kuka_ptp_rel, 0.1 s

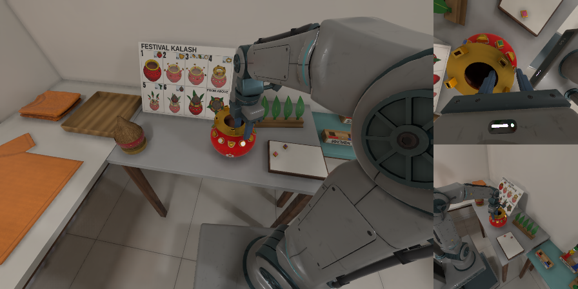R joints -45 -2 -28 116 -1 66 77, 406 98 148, 0 -1 -100, -87 -50 1, 46. Torso joints 311. Base. Camera 0 155 558, 64 4 -77, 6 -100 0

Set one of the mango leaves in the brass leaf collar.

PTP_REL {A1 0.02, A2 -0.19, A3 0.02, A4 -0.34, A5 -0.09, A6 0.50, A7 0.03}
GRIP(46.0)
